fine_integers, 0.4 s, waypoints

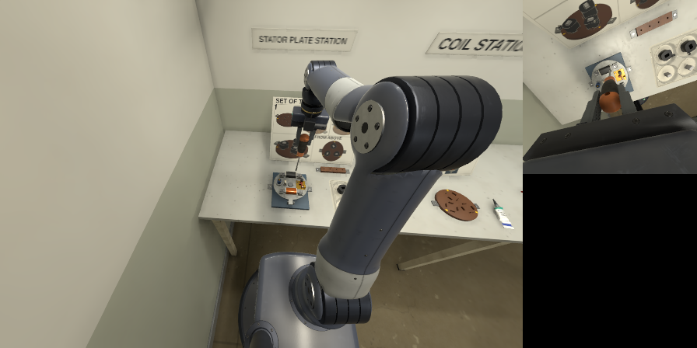R 509 55 1100, 0 0 -100, -8 -100 0, 31. Base. Head 6 53. Camera 15 161 1531, 60 6 -80, 10 -100 0
50915,5482,109972,-31390,1267,65,3103,0,0,0,982,9184

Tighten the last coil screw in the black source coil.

50978,7015,109930,-28992,-12010,95,0,0,14,0,968,9181
